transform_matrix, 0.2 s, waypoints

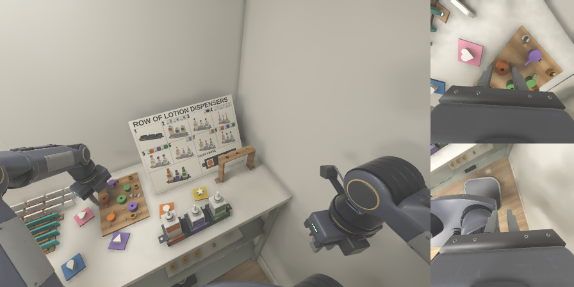R 170 -269 240, 0 0 -100, 0 -100 0, 20. L 516 329 41, 0 0 -100, 78 -62 0, 43. Base. Camera 52 -14 697, 71 -13 -69, -17 -98 0
right matrix: 1.000 -0.004 -0.002 0.170 -0.004 -1.000 -0.001 -0.269 -0.002 0.001 -1.000 0.240; gripper: 0.020
left matrix: 0.622 0.783 0.000 0.516 0.783 -0.622 0.000 0.329 0.000 0.000 -1.000 0.041; gripper: 0.043
base: 0.000 0.000 0.000

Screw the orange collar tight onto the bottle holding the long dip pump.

right matrix: 1.000 -0.004 -0.001 0.170 -0.004 -1.000 -0.002 -0.269 -0.001 0.002 -1.000 0.240
left matrix: 0.622 0.783 0.002 0.516 0.783 -0.622 0.001 0.329 0.002 0.001 -1.000 0.031
